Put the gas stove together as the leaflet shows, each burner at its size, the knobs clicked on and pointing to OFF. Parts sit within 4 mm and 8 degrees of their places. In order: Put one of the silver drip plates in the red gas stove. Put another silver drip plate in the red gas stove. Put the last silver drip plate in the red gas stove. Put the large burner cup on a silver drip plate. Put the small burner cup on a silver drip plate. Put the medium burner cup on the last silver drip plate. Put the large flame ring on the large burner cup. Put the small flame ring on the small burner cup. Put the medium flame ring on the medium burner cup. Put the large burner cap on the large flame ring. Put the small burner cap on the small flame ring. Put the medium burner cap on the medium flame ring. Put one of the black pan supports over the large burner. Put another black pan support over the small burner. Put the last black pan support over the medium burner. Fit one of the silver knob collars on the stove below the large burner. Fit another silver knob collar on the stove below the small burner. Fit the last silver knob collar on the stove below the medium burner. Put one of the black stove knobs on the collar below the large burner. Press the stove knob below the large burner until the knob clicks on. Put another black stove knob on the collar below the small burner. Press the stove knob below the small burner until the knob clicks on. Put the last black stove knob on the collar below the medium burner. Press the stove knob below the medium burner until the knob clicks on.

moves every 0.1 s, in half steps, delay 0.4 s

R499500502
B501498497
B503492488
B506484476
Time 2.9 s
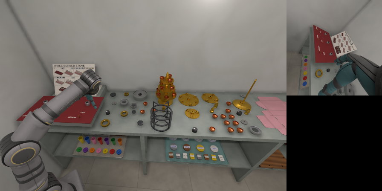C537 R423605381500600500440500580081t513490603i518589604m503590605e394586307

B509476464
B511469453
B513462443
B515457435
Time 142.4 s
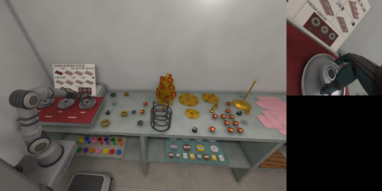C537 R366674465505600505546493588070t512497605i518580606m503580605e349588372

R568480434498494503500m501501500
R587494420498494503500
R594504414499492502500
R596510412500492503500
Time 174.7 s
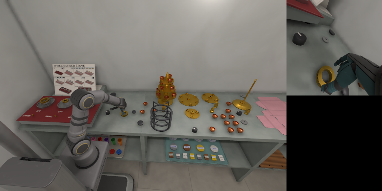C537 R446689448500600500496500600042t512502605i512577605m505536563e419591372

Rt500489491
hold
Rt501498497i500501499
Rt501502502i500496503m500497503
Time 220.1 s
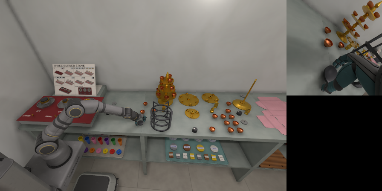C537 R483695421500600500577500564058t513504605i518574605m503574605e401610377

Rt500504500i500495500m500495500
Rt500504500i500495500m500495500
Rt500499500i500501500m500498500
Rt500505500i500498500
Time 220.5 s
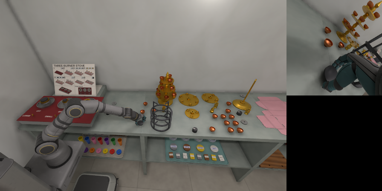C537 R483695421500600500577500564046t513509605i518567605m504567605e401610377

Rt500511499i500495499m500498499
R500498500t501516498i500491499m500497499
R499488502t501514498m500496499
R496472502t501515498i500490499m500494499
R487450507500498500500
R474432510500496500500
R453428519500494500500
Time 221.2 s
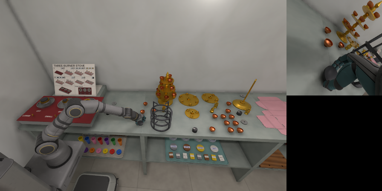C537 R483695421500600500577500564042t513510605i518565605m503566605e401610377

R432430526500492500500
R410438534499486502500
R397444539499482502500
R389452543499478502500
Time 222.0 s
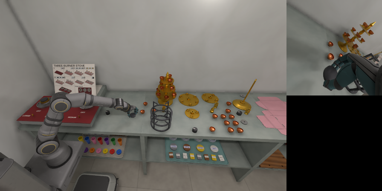C537 R466676427500600500571500570042t513511605i518565606m503565605e386597375

R381474547499478502500
R379476546499478502500
R381478547500478500500
R379478546500476500500
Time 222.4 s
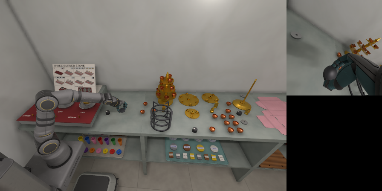C537 R445670435501600500561499579042t513511605i518565606m503565605e374590370

R381478547499476502500
R381478547500478503500
R381480547500478503500
R379482546500478500500
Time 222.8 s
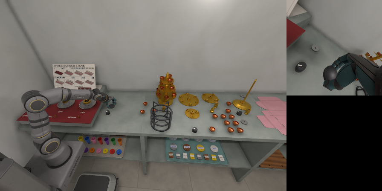C537 R423666443501600500550500587042t513511605i518565606m503565605e365587366

R379484546500478500500
R379488546500480500500
R383490546500484500500
R394498542500488500500
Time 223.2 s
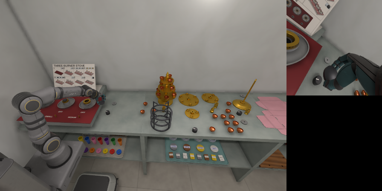C537 R402662451500600500537500593042t513511605i518565606m503565605e360586362

R409508536500492503500
R436518524
R462522516
R484520508500500500500
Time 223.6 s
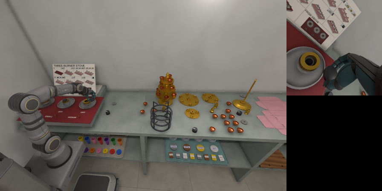C537 R380660459501600500525500597042t513511605i518565606m503565605e358586362

R495512504
hold
hold
hold
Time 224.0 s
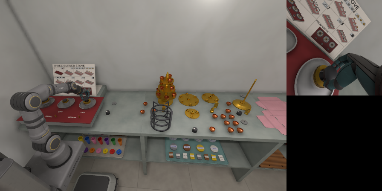C537 R367662464500600500522500598042t513511605i518565606m503565605e357586366

hold
hold
R503500500
hold
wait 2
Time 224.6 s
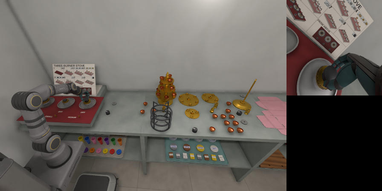C537 R366664465500600500522500598042t513511605i518565606m503565605e357586367

R502500501
R503502502
R503506502503500500500
R503508502
R502510501
R502512501
R502512501
R502510501
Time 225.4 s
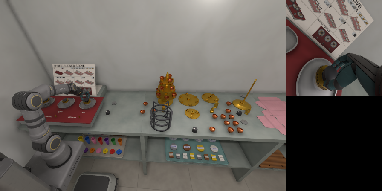C537 R366665465500600501522499598042t513511605i518565606m503565605e357587367

R500506500i499490498m501494499
hold
R502502501
hold
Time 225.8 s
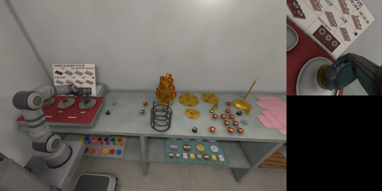C537 R366667465500600501522499598042t513511605i518565606m503565605e358587368

hold
R502504501t500507499i499495499m500497499
Rt500501500i500500501m499500500
Rt500499500i500501500m500501500
R500502500t500499500i500502500m500502500
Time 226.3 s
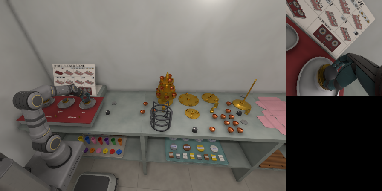C537 R366667465500600501522499598042t513510605i518565605m504565605e358587368

R500502500t500498500i500503500m501503500
R500498500t500498500i500503500m500504500
R500490500t500492500i500510500m500511500
R502480501t500494500i500508500m500512500
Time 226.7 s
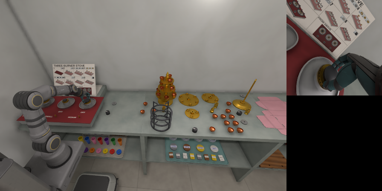C537 R366667465500600502522498598044t513509604i518566606m503565605e358587368

R513462500500504500500t500497500i500506500m500507500
R528448499500508500500m500501500
R554442496499518502500
R575444495499524502500
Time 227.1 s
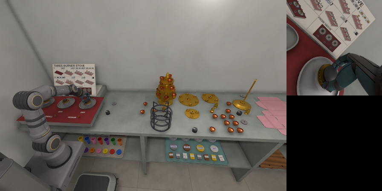C537 R366667465500600501522499598051t513506605i518570605m504570605e358587368

R589450493500530500500
R592458492498530499500
R586464493498526499500
R575472495500522500500
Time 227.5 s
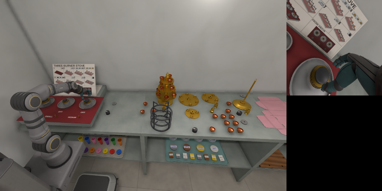C537 R371659465500600501527499596060t513503605i518576606m504576605e358586365

R559480495500514500500
R544486496500508500500
R527492498
R516494499
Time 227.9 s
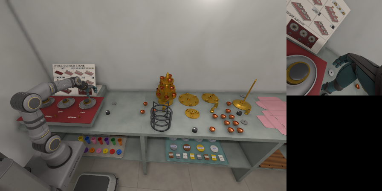C537 R386651463500600500543500590060t513503605i518576606m504576605e359586364

R507498500
hold
hold
hold
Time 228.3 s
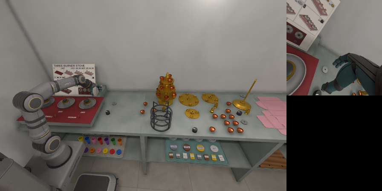C537 R395648463500600500549500587060t513503605i518576606m504576605e360586365

B500498500
B500492500
B500482500
B500473500
B500464500
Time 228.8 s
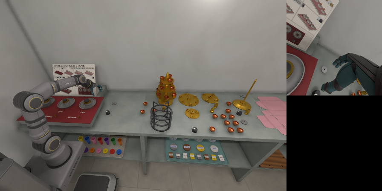C537 R396648462500600501549500587060t513503605i518576606m504576605e360586365

B500456500
B500449500
B500444500
B500439500
